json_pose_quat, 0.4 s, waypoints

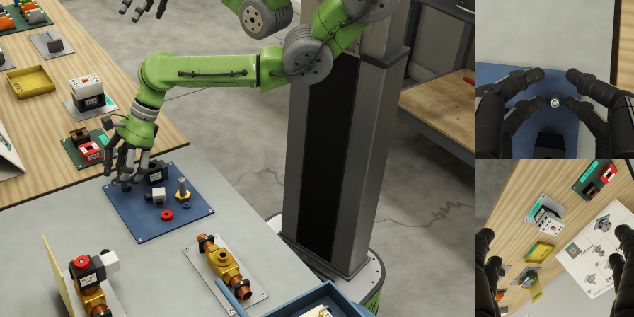R 196 -422 271, 46 -22 -86, 84 43 34, 126, tips 18 -74 147, 18 74 147, -18 74 147, -18 -74 147. L 494 -175 51, 49 -9 -87, -19 -98 0, 22, tips 18 19 146, 18 -19 146, -18 -19 147, -18 19 147. Base. Camera 1005 664 830, -58 -54 -61, -68 73 0
{"right": {"position": [0.196, -0.422, 0.271], "rotation": [0.261, 0.530, 0.806, 0.036], "gripper": 0.126, "thumb": [0.018, -0.074, 0.147], "index": [0.018, 0.074, 0.147], "middle": [-0.018, 0.074, 0.147], "ring": [-0.018, -0.074, 0.147]}, "left": {"position": [0.494, -0.175, 0.051], "rotation": [0.023, 0.962, -0.092, 0.258], "gripper": 0.022, "thumb": [0.018, 0.019, 0.146], "index": [0.018, -0.019, 0.146], "middle": [-0.018, -0.019, 0.147], "ring": [-0.018, 0.019, 0.147]}, "base": [0.000, 0.000, 0.000]}

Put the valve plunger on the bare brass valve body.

{"right": {"position": [0.195, -0.422, 0.271]}, "left": {"position": [0.494, -0.175, 0.052], "gripper": 0.008, "thumb": [0.018, 0.011, 0.146], "index": [0.018, -0.012, 0.146], "middle": [-0.018, -0.011, 0.147], "ring": [-0.018, 0.011, 0.147]}, "base": [-0.001, 0.000, 0.000]}
